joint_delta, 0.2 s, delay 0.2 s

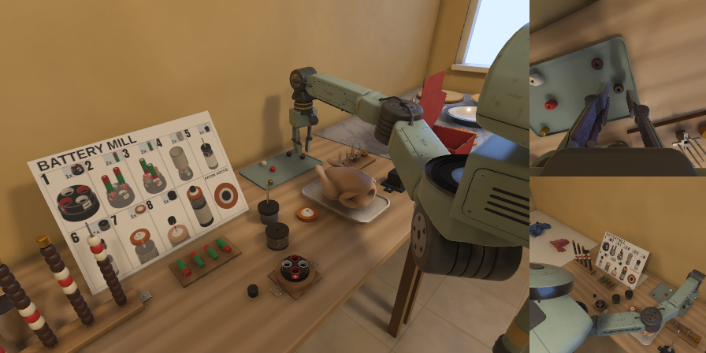R joints 53 97 -86 50 -87 98 -163, 824 -311 50, 0 1 -100, -33 -94 -1, 28. Torso joints 578. Base. Camera 153 421 510, 67 -55 -50, -65 -75 -5

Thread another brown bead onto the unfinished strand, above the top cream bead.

R495500498488496495495500 B500500500
